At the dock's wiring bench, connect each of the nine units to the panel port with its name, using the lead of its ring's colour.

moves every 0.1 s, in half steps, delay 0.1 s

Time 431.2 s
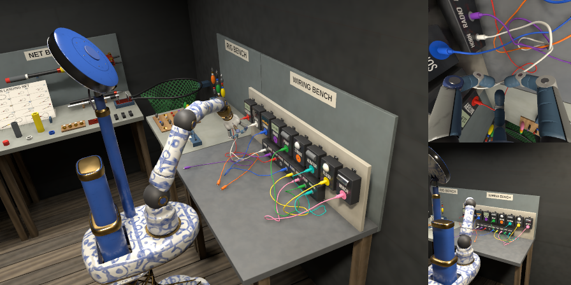C529 R509738685530591529409518538020t500482632i515509632m485509632e452665597

R455532432476574537500
R457534434472574533500
R457534436471576527500
R459536436467578520500
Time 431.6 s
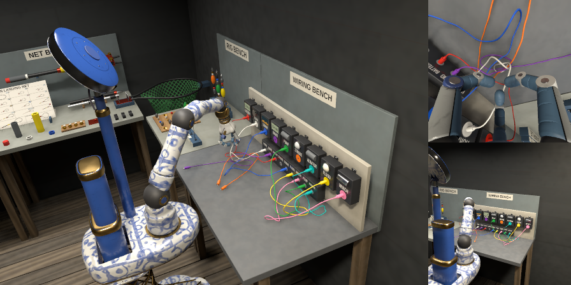C529 R499745670514599501439508579020t500482632i515509632m485509632e451666601

R457538434465578514500
R457542432461576510500
R457546432460572506500
R457552432458570500500
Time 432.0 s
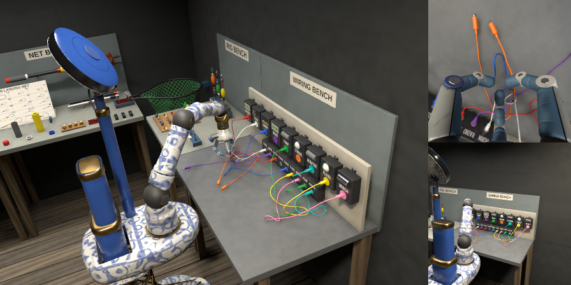C529 R489753655498596473489527596020t500482632i515509632m485509632e451669606

R461560440460560496500
R470564452466548496500
R485556473478530497500
R495540490490514497500
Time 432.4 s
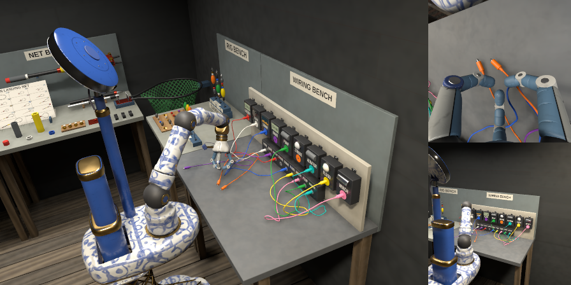C529 R482766643484587453527550583020t500482632i515509632m485509632e452675612

R498522498496504500500
hold
hold
hold
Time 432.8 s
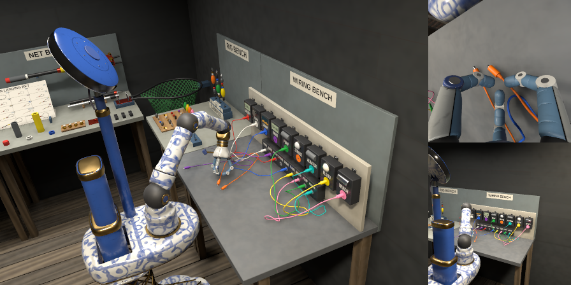C529 R481770642483585451530552580020t500482632i515509632m485509632e453677613

R498500494
R497502488
R497508482500502502500
R497514480
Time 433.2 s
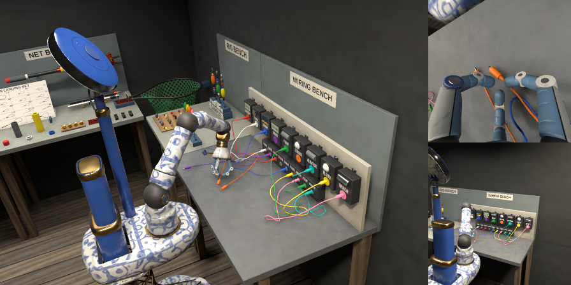C529 R481770640483585451530552580020t500482632i515509632m485509632e453676612

R497518484
R496520492
R498522496
R500518500
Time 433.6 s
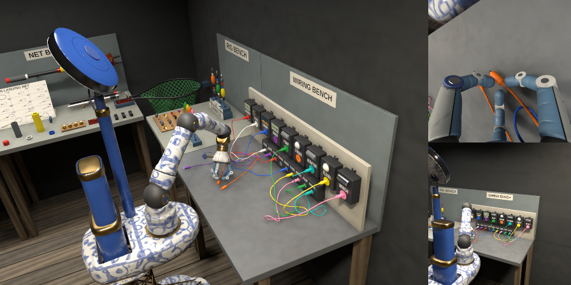C529 R480774638482585451530552580020t500482632i515509632m485509632e454676612

R500510500
R500506500
hold
hold
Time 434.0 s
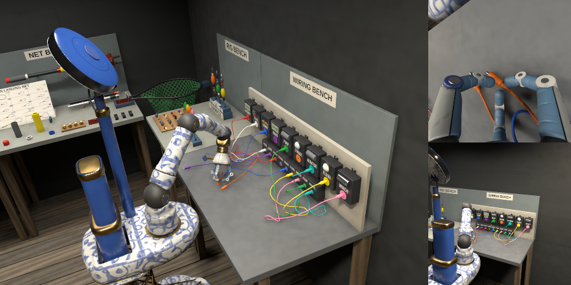C529 R480776638482585451530552580019t500482632i515509632m485509632e454677613

R500498500
R498496502i500501500
R498496504
R498498506
R498502504
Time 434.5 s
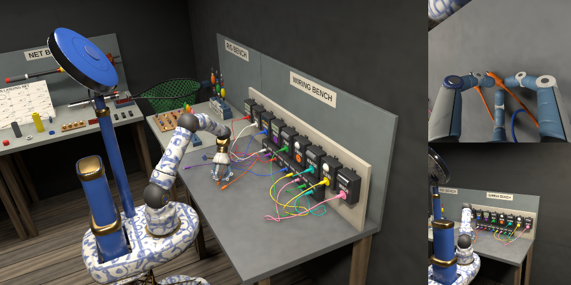C529 R480776638482585451530552580020t500482633i515509632m485509632e454677613

R498504502
R500504500
hold
hold
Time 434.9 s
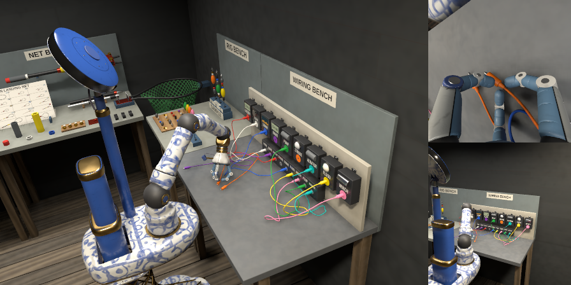C529 R480776639482585451530552580020t500482632i515509632m485509632e454677613

hold
Ri496498500m504498500
hold
hold
Ri496498500m504498500
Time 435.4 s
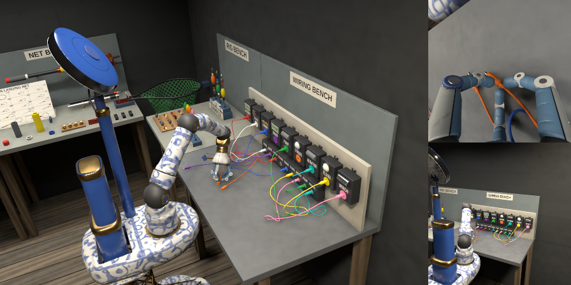C529 R480776639482585451530552580015t500482632i512507632m488507632e454677613

Ri496498500m504498500
Ri496498500m504498500
Ri498499500m504498500
Rt500502499i497498498m503498498
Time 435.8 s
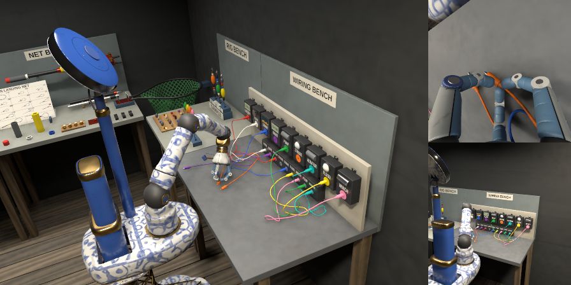C529 R480776639482585451530552580011t500482632i510506633m491505633e454677613

Rt500504498i495497496m505497496
Rt500504498
hold
Rt500502500
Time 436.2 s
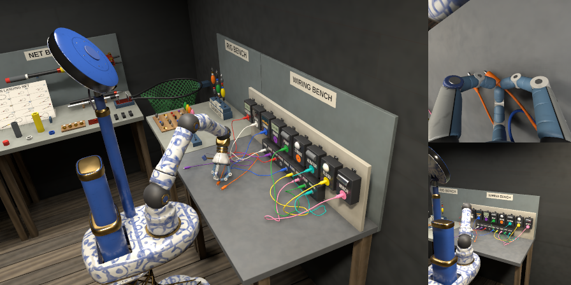C529 R480776639482585451530552580008t500485630i509505632m491504632e454677613

hold
hold
R500488500
R502470500500498502500t500502500i494497496m506497496
R508446498506486502500i493497496m507497496
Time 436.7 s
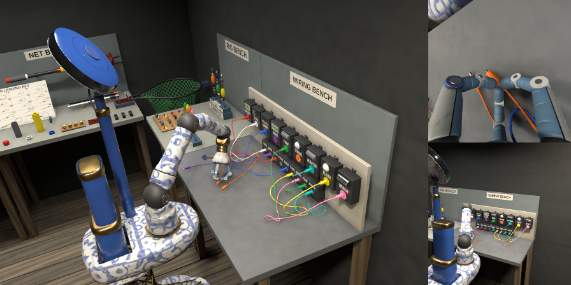C529 R480773639482585451529553580007t500486630i509504632m491504632e454676612

R518430499514468505500t500503499m508497495
R538428498520446505500t500503499i492496495m509497494
R558438501522430505500t500504499i491496494m510496494
R568456502520422505500t500503499i490496493m511496493
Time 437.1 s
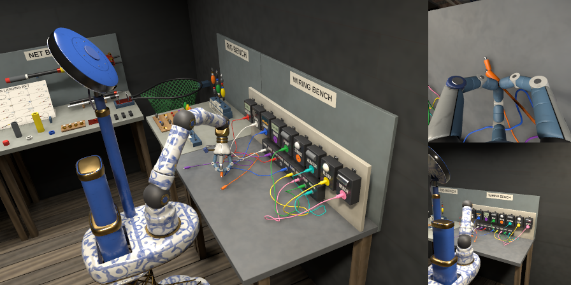C529 R486761639493590457502543590004t500489629i509503632m491502632e451670606

R572472502518418503500t500503499i489496492m511496492
R574482502512416499500t500503499i487496492m512496491
R572488502508416494500i487496491m513496491
R572492504504414492500t500504498i486495490m514495490
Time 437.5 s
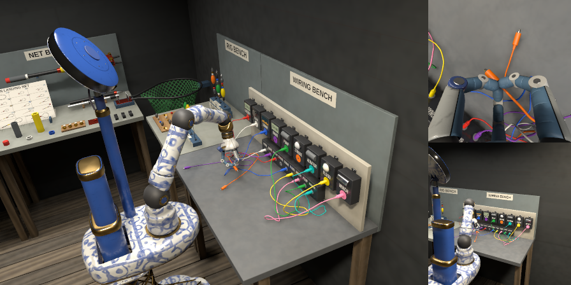C529 R504755640517594471442533575002t500490629i509502632m492501633e451664596

R570496504499414490500t500505498i485495489m515495489
R570500504493414486500
R572506506491416484500t500506497i484494488m516494488
R574512506487418479500i483493487m517493487
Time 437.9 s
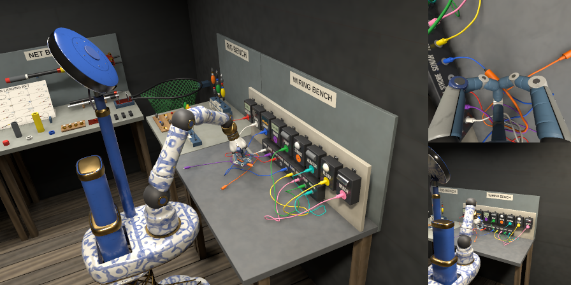C529 R520755641539591485412541525002t500491629i509502633m492501633e452662592

R574518508481420477500t500507496i482493486m518493486
R573528512477426475500i481493485m519493485
R573536514477434475500t500508495i481492484m520492484
R567542516481450481500t500509494i480492483m520492482
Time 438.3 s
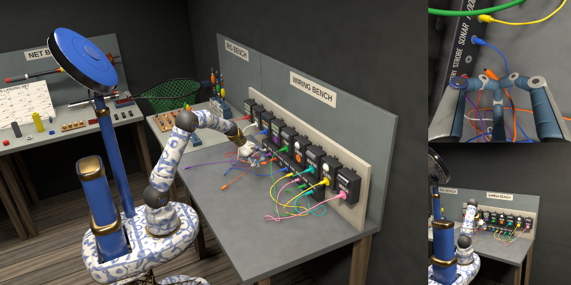C529 R537760644558582498422554470001t500491630i508501633m492501634e457665592

R555542515489468487500m521492482
R539532512494486492500
R526520509
R512510505
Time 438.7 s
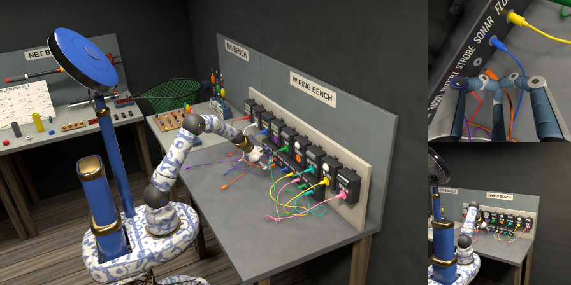C529 R546766647562578502430556455001t500492630i509501633m492501634e462670595

hold
R500500500
hold
hold
hold
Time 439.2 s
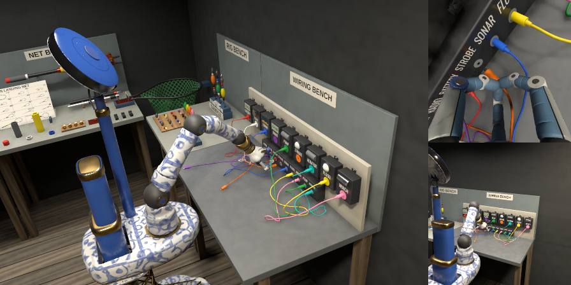C529 R547767647562578502431557456001t500492630i508501633m492501634e463671596

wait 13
R504500502
R508500502
R510500503
R508500504
R508500504
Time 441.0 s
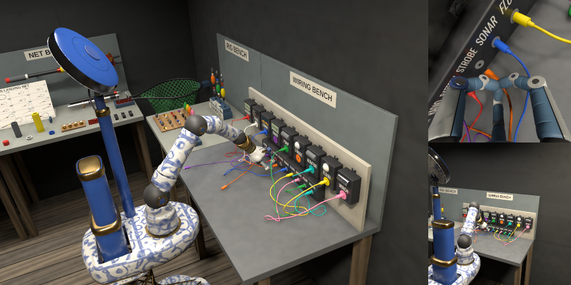C529 R548767648562578502430557456001t500492630i508501633m492501634e464673597

R508502504
R510502503
R510500503
R510498503
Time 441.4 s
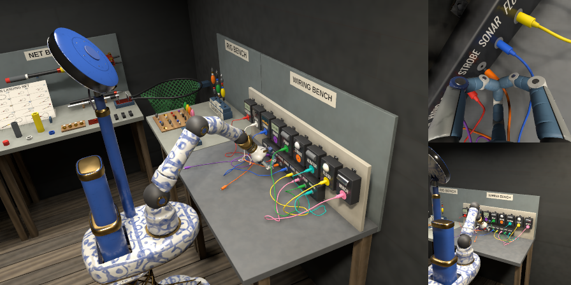C529 R550767649562578502430557456001t500492630i508502633m492501634e465674597

R508498502
R508500504
R508500504
R510500505
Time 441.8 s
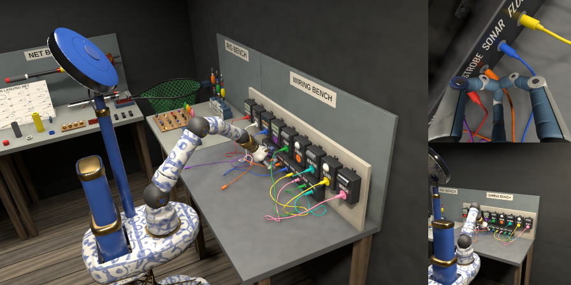C529 R552767649562578502430557456001t500492629i508502633m492501634e466675597

R512500505i479491482m521491482
R512500505
R514498505
R516498505t500508495
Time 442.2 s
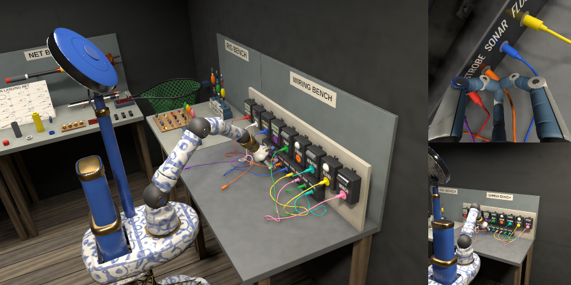C529 R553767650562578502430557456000t500493629i508503634m492502634e467676598

R518500505
R516502505
R518500507
R520502507
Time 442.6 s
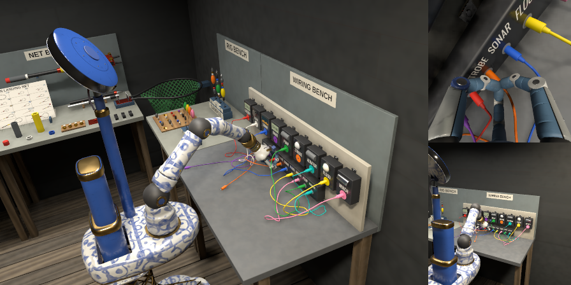C529 R554767650562578502430557456000t500494629i508504634m492503634e468677598

R524502507
R526502509
R528504509t500506495
R504504500m522487482
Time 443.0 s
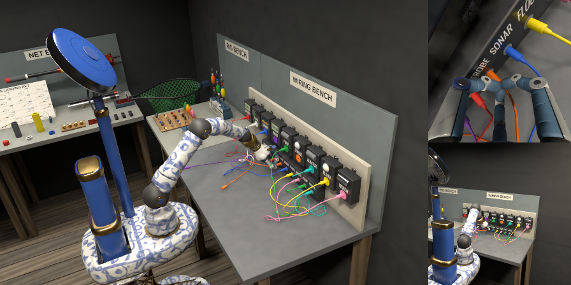C529 R554767651562578502430556456001t500496629i508507633m492506634e469677598

R502504500
hold
hold
hold
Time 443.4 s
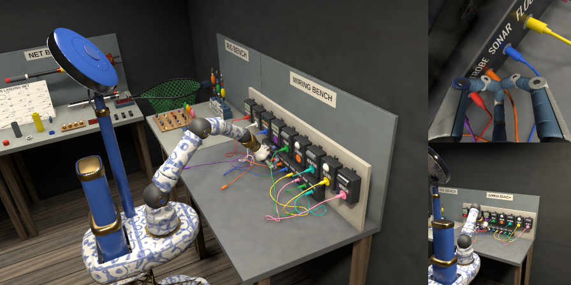C529 R554767650562578502430557456000t500494629i508505634m492504634e468676598

hold
R504502500
R498502498
R496502498
R494500498
R494500498m522490481
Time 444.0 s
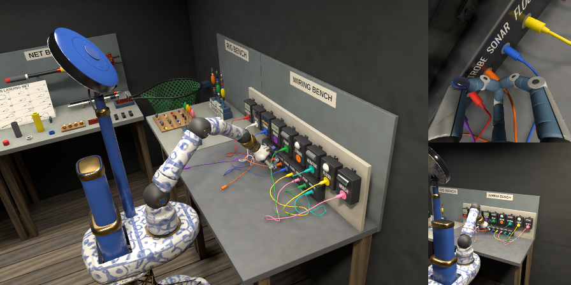C529 R553767650563578502431557456000t500493630i508502634m492502635e467676598

R494500498t500509493i479490481
hold
hold
hold
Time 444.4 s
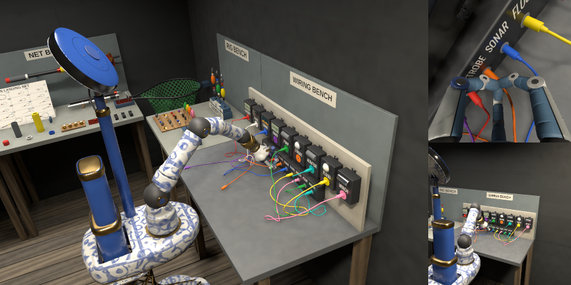C529 R553767650563578502431557456000t500492630i508502634m492501635e467675598

hold
hold
hold
hold
Rt500510493
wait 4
Rm523491480
hold
hold
hold
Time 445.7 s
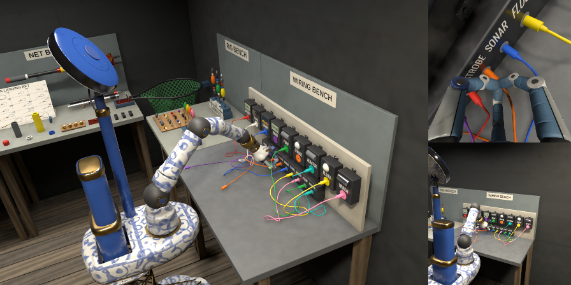C529 R553767650563578502431557456001t500492631i508502634m491500635e467675598

hold
hold
hold
hold
hold
hold
hold
hold
hold
hold
hold
hold
Ri479490481
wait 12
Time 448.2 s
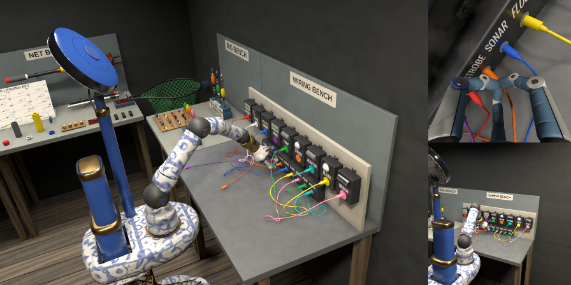C529 R553767650563578502431557456001t500492631i508502634m491500635e467675598

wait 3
Ri480491482m522491481
Rt500504496i487495489m514496488
Rt500495500i500503496m501503495
Rt500490502i507507499m493507498
Rt500491502i509508499m492508498
Ri509507501m492509500
Rt500496501i504503500m497504500
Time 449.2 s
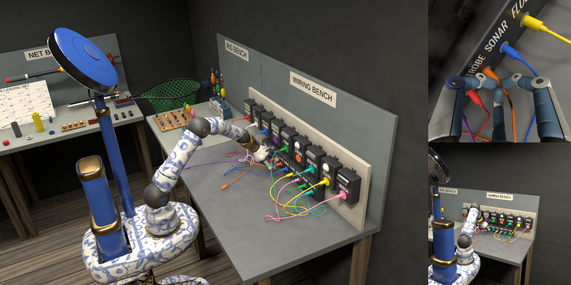C529 R553767650563578502431557456016t500484632i513508632m486506632e467675598

Ri501500500
Rt500499500
Rt500501500
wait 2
R496496500
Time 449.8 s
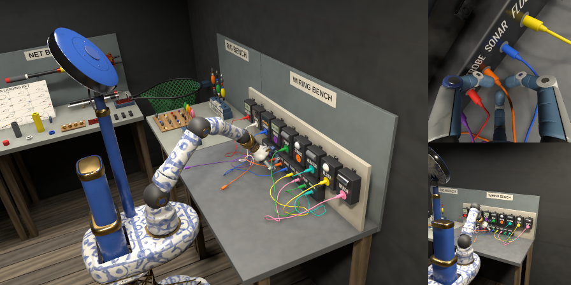C529 R553767650563578502431557456020t500482633i516509632m484509632e467675598

R488488499
R476476497502502502500
R456466490508510506500
R441462485513526511500
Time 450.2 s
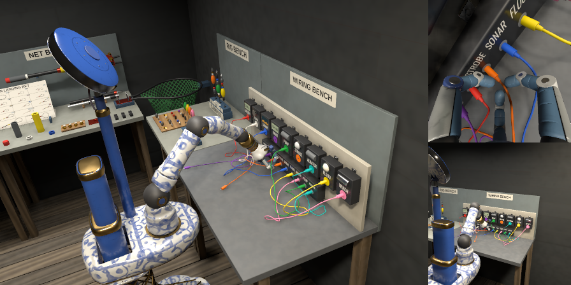C529 R549764649562579502429557458020t500482633i516509632m484509632e463671595

R433470480521546519500
R433482478529564528500
R437490477528574532500
R441492479525578529500
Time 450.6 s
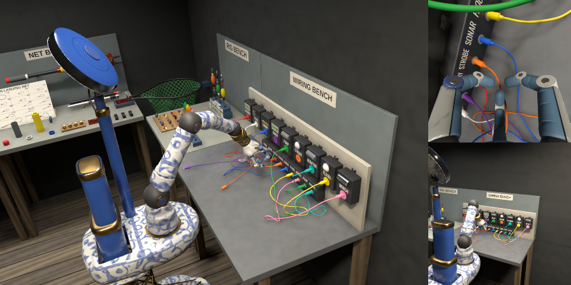C529 R535758645550587496413549497020t500482633i516509632m484509632e458665591

R443496481521582527500
R447496481517582525500
R449498481513584523500
R449498481507584520500
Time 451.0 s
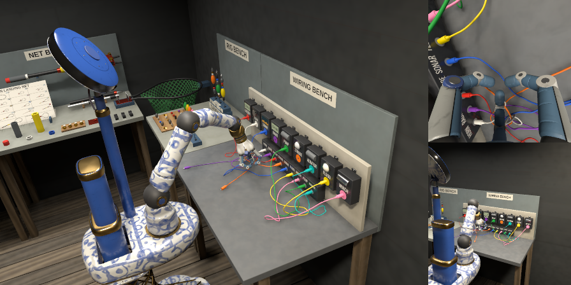C529 R522758640527595487422530555020t500482633i516509632m484509632e457665592

R451498481501584520500
R449500481497586518500
R449502481491586516500
R449502481485586513500
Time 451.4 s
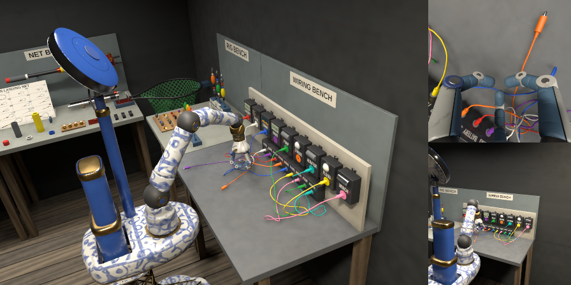C529 R510757636504597478466522591020t500482633i516509632m484509632e457666594

R447504481481586511500
R443506479478584509500
R441510479472582507500
R443518481468578504500
